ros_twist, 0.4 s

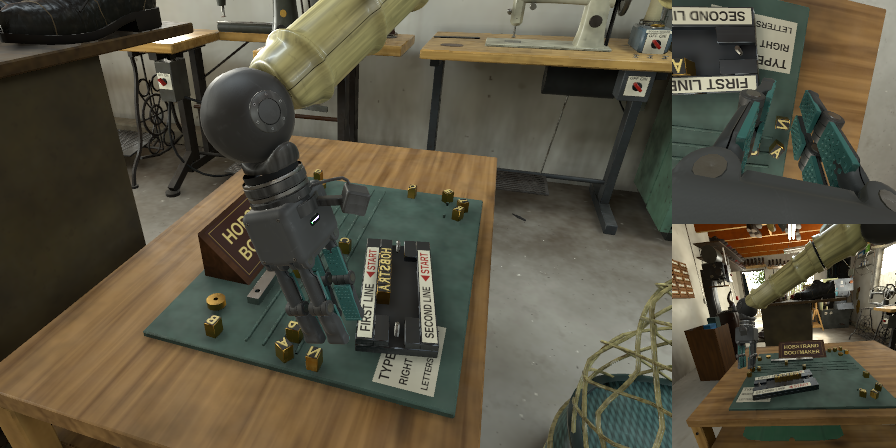R 688 352 87, -36 6 -93, 19 98 0, 29. Base. Camera 584 729 432, 22 -84 -50, -97 -25 0

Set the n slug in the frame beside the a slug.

twist: {linear: {x: 0.007, y: 0.013, z: -0.024}, angular: {x: 0.00, y: -0.05, z: 0.20}}
gripper: {position: 0.029}
cmd_vel: {linear: {x: 0.000, y: 0.000}, angular: {z: 0.000}}
